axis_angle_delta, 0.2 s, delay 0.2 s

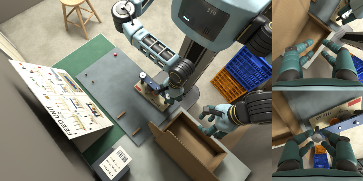R 361 114 124, 0 0 -100, -31 -95 0, 21, tips 19 -19 131, 19 19 131, -19 18 131, -19 -19 131. L 396 293 247, 13 -20 -97, -82 -57 1, 21, tips 19 18 131, 19 -19 131, -19 -18 131, -19 18 131. Base. Camera 673 217 847, -28 -28 -92, -73 69 1

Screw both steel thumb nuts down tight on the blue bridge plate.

right position: 0.0 0.0 -0.1; gripper: 0.0; thumb: 0.0 1.5 -0.2; index: 0.0 -1.6 -0.3; middle: 0.0 -1.5 -0.3; ring: 0.0 1.6 -0.3
left gripper: 2.1; thumb: 0.0 0.0 0.0; index: 0.0 0.1 0.0; middle: 0.0 0.0 0.0; ring: 0.0 0.0 0.0
base: 0.0 0.0 0.0
